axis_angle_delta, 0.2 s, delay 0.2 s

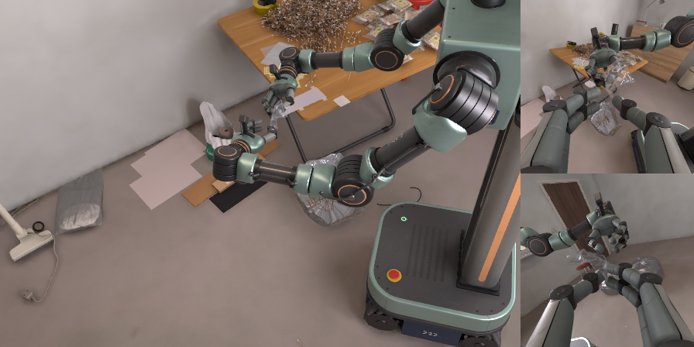R 558 -33 770, -5 100 -3, 94 4 -35, 0, tips 0 -9 145, 12 4 144, -12 4 144. L 563 56 792, -10 -94 -34, -99 7 9, 16, tips 0 16 146, 12 -17 147, -12 -18 147. Camera 146 1086 1853, 27 -61 -75, -95 -29 -10

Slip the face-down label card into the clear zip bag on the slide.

right position: 0.0 0.0 0.0; thumb: 0.0 0.1 0.0; index: 0.0 -0.2 0.0; middle: 0.0 -0.1 -0.1
left position: -0.1 0.0 0.0; rotation: 0.02 -0.95 0.33 1.4; gripper: 1.7; thumb: 0.0 0.0 0.0; index: 0.0 0.0 0.0; middle: 0.0 0.0 0.0
